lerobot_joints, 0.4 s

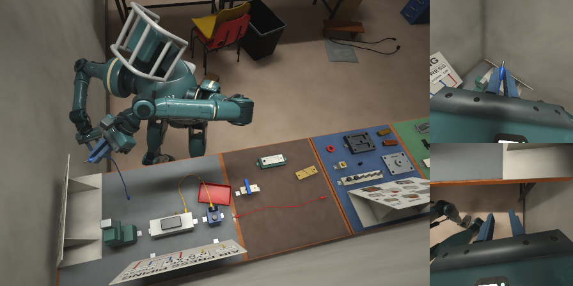R joints -43 60 24 134 -114 60 -16, 320 -317 62, 39 32 -86, 64 -76 1, 32. L joints 143 29 -100 94 -77 51 38, 499 -1 581, 71 -52 -48, -59 -81 0, 11. Torso joints 401. Base. Camera 675 377 1223, -45 -8 -89, -28 96 5
{"right_j1.pos": -42.7, "right_j2.pos": 59.7, "right_j3.pos": 24.3, "right_j4.pos": 133.6, "right_j5.pos": -113.5, "right_j6.pos": 60.3, "right_j7.pos": -15.8, "right_grip.pos": 29, "left_j1.pos": 143.4, "left_j2.pos": 29.5, "left_j3.pos": -100.5, "left_j4.pos": 93.8, "left_j5.pos": -76.8, "left_j6.pos": 51.0, "left_j7.pos": 38.5, "left_grip.pos": 10, "t1.pos": 401.5, "forward.pos": 0.0, "left.pos": 0.0, "turn_left.pos": 0.0}

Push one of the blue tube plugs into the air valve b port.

{"right_j1.pos": -42.7, "right_j2.pos": 59.7, "right_j3.pos": 24.3, "right_j4.pos": 133.7, "right_j5.pos": -113.6, "right_j6.pos": 60.4, "right_j7.pos": -15.6, "right_grip.pos": 29, "left_j1.pos": 143.5, "left_j2.pos": 29.6, "left_j3.pos": -100.5, "left_j4.pos": 94.0, "left_j5.pos": -76.8, "left_j6.pos": 50.9, "left_j7.pos": 38.5, "left_grip.pos": 0, "t1.pos": 401.5, "forward.pos": 19.7, "left.pos": -42.4, "turn_left.pos": -3.2}
